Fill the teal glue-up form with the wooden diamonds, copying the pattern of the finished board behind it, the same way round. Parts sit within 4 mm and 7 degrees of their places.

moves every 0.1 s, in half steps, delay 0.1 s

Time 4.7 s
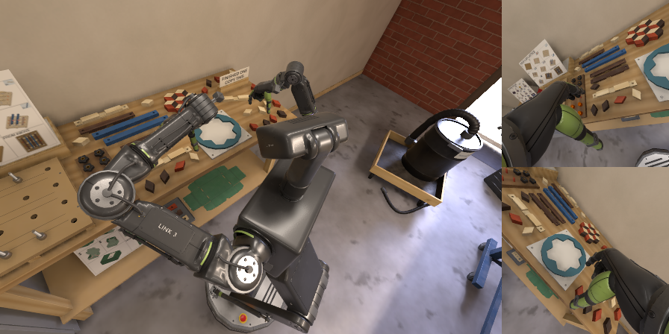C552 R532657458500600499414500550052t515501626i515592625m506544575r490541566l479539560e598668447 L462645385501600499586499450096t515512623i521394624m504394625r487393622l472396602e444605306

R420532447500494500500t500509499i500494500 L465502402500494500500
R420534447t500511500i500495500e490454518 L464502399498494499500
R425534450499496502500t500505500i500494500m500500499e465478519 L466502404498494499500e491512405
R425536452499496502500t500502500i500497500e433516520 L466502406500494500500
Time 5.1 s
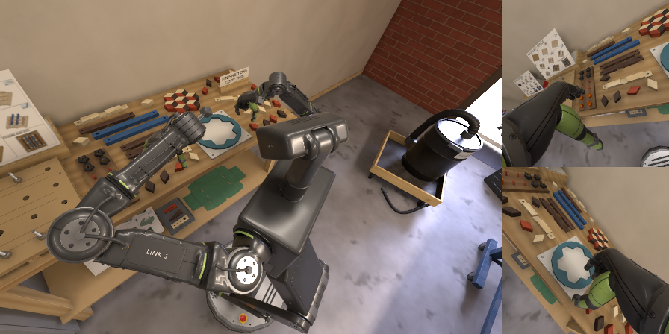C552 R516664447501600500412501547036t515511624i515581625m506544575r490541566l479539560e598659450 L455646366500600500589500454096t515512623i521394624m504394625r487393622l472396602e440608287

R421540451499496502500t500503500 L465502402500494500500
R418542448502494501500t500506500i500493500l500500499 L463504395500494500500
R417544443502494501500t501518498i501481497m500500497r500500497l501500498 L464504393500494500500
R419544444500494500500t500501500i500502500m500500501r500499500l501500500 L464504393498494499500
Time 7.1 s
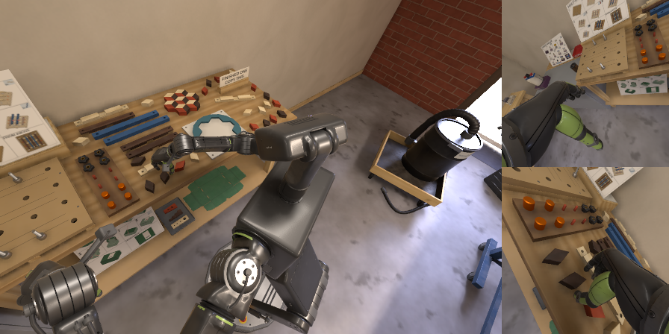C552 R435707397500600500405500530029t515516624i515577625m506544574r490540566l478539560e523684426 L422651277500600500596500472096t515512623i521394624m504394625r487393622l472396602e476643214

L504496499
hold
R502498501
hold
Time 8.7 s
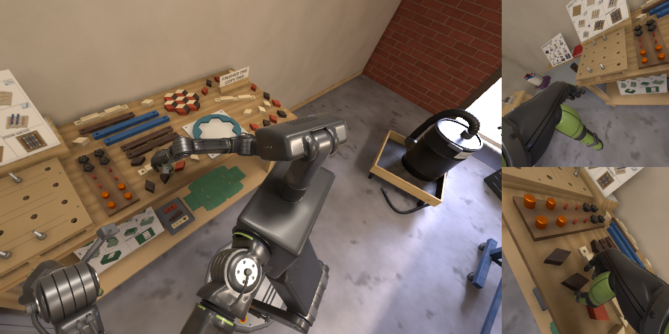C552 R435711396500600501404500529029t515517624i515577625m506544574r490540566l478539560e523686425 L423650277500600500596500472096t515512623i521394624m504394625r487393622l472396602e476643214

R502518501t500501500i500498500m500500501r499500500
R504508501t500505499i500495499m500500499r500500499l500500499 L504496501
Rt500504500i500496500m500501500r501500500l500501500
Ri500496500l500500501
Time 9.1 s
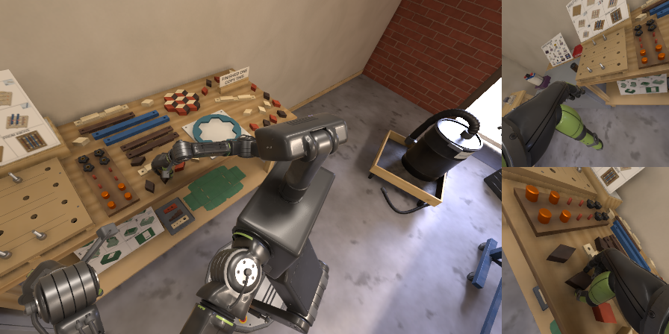C552 R435714396501600501404500529021t515522624i515572625m506543574r490540566l479539559e524687424 L423650277500600500596500472096t515512623i521394624m504394625r487393622l472396602e476643214

Rt500503501i500497501m500500501l500500501
Rt500499500i500501500
R502496501t500505499i500496499m500500499r499500499l500500499
R502484501t501510498i501491498m500500497r499500497l501500497
R502470501t501512497i501488497
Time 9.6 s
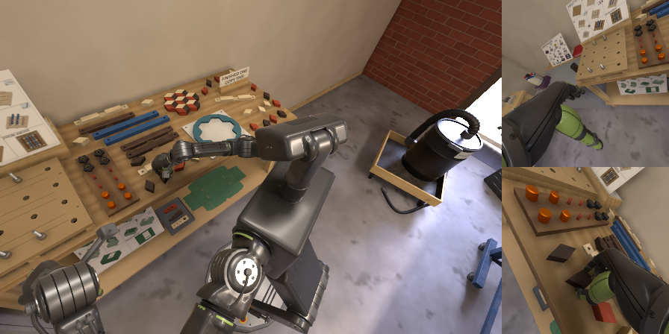C552 R435714396501600501404500529018t515524624i515570625m506544574r490540565l478539559e524687424 L423650277500600500596500472096t515512623i521394624m504394625r487393622l472396602e476643214

R506454506m500500497r500500497l501501497
R514444515t501512497i502487497m500500497r500500497l501500497
R529450534m500500497l501500498
R543464553m500500497r500500497l500500498
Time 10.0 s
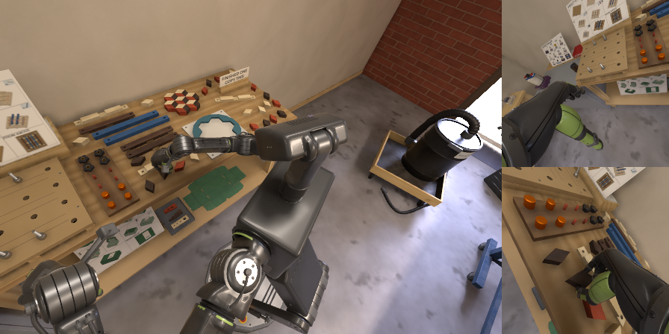C552 R436704398500600501404500529017t515525624i516569625m506544569r490540561l479539555e524683428 L423650277500600500596500472096t515512623i521394624m504394625r487393622l472396602e476643214

R556482571498500499500m500500497l500500498
R565494582
R568498587m500500497r500501498l500501498e581494552
R568498585500502500500e584488548
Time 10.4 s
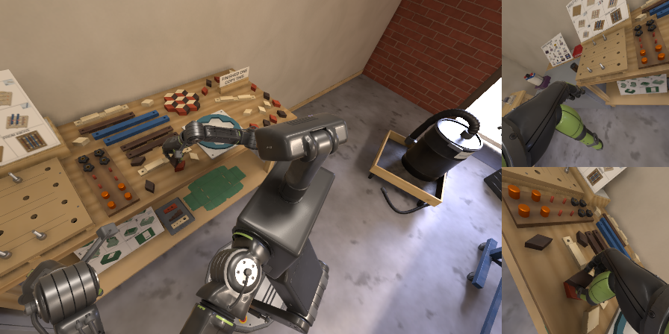C552 R447701412500600500404500529017t515525624i516569625m506544566r490540559l479540554e534683436 L423650278500600500596500472096t515512623i521394624m504394625r487393622l472396602e476643214

R568496587
R568498587m500501498r500501499l500501499
R568498587
R569498588
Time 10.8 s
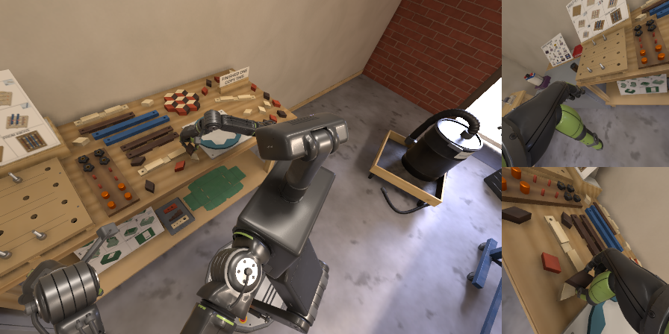C552 R461701431500600501405500530017t515525624i516569625m506544564r490541557l478541552e553680445 L423650277500600500596500472096t515512623i521394624m504394625r487393622l472396602e476643214

R569496588r500501499
R570496586
R568498585
R568498587
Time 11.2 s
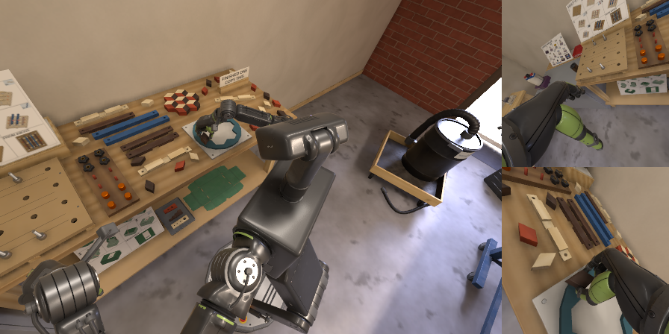C552 R475701450500600501405500530017t515525624i516569625m506545563r490542556l478541551e571675450 L423650278500600500596500472096t515512623i521394624m504394625r487393622l472396602e476643214

R568498587
R568498587498502499500
R568498587
R566496585
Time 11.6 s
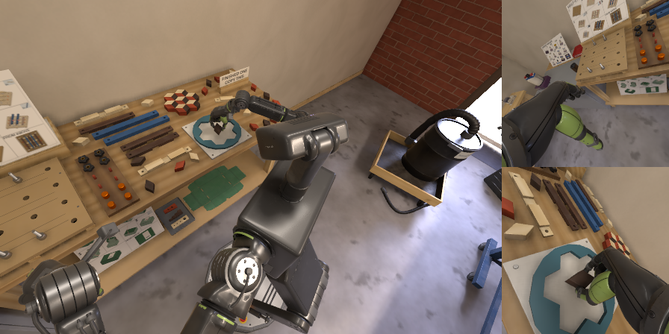C552 R491701471500600500405500530017t515525624i516569625m506545563r490542556l478541551e589664451 L423650278500600500596500472096t515512623i521394624m504394625r487393622l472396602e476643214

R561496575
R550498563
R536504546
R522506530
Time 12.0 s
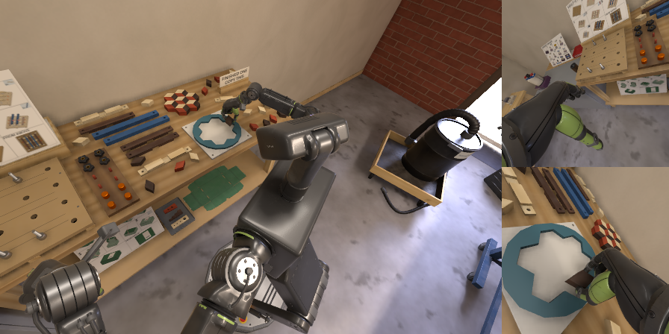C552 R502701485500600500405500530017t515525624i516569625m506545563r490542556l478541551e594660451 L423650278500600500596500472096t515512623i521394624m504394625r487393622l472396602e476643214

R511504512
hold
R501498498
hold
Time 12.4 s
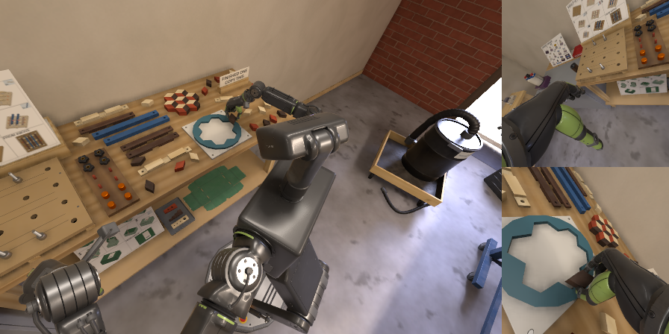C552 R505702489500600500405500530017t515525624i516569625m506545563r490542556l478541551e595659451 L423650278500600500596500472096t515512623i521394624m504394625r487393622l472396602e476643214

hold
hold
hold
R499498498
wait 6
R497514495501502502500
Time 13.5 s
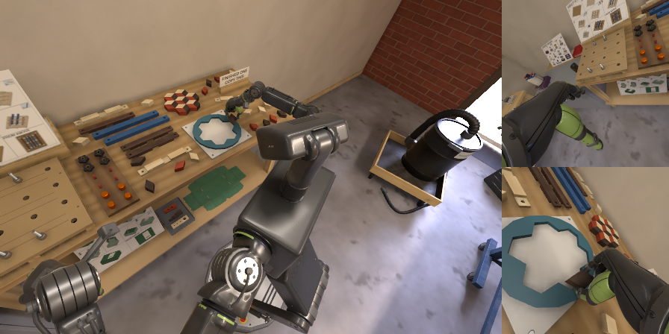C552 R504702489500600500405500530017t515525624i516569625m506545563r490542556l478541551e595659451 L423650278500600500596500472096t515512623i521394624m504394625r487393622l472396602e476643214

R496528493
R498528493
R499520498
R500518500
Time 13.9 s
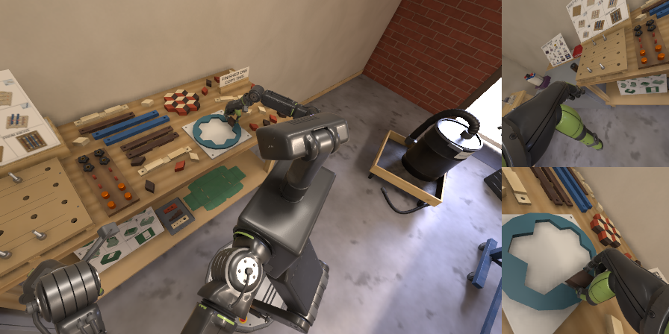C552 R504707488499600500405499531017t515525624i516569625m506545563r490542556l478541551e596661450 L423650278500600500596500472096t515512623i521394624m504394625r487393622l472396602e476643214

R502518501
R502514501
R502508501
hold
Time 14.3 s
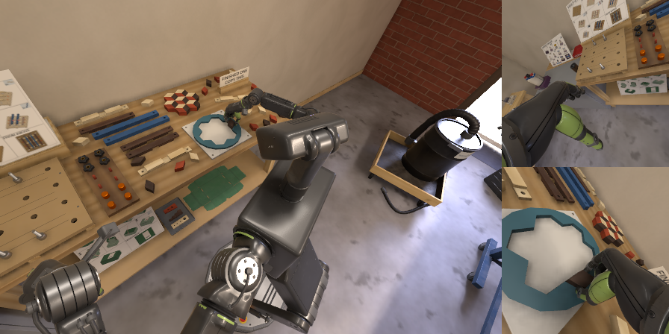C552 R504711488499600500405499531017t515525624i516569625m506545563r490542556l478541551e596662450 L423650278500600500596500472096t515512623i521394624m504394625r487393622l472396602e476643214

hold
Rt501506499i500494499
Rt500499500i500499500
Rt500497500i500502500
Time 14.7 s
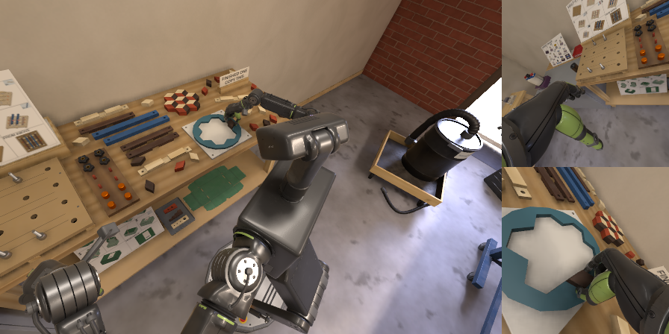C552 R504711488499600500405499531017t515525624i515570625m506545563r490542556l478541551e596662450 L423650278500600500596500472096t515512623i521394624m504394625r487393622l472396602e476643214

Rt500495500i501504500
Rt500492500i500506500m500499503r500499502l500500501
Rt500492500i500505500m500499507r500497503l500499504
Rt499492500i499503500m500498507r500499506l500499503
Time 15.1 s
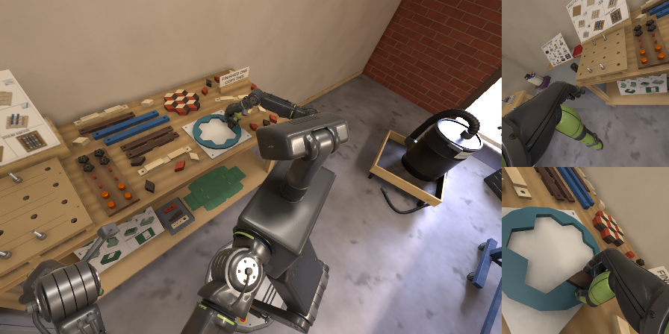C552 R504711488499600500405499531027t515518624i516576625m506544566r490541558l478541553e596662450 L423650278500600500596500472096t515512623i521394624m504394625r487393622l472396602e476643214

Rm500500506r500499504l501498505
Rt500496501m500500505r500500503
Rr500500502l501499504
Rt500499501r500500502l500500502
